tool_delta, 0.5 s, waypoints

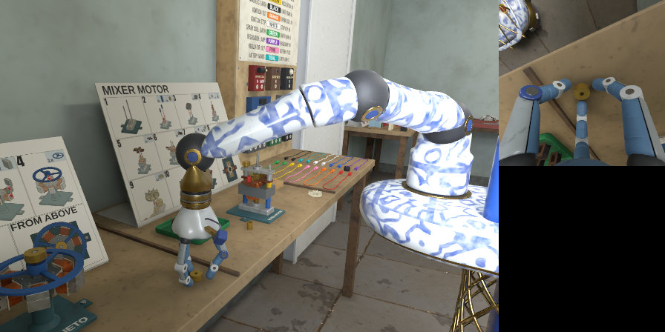R -97 394 656, -1 100 1, -99 -1 -13, 39, tips 0 -27 147, 24 13 147, -24 14 147. Base. Camera 412, 1 25 97, 100 -3 0

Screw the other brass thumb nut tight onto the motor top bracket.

R500500500500500500486t500510500i494496500m506497500 B500500500
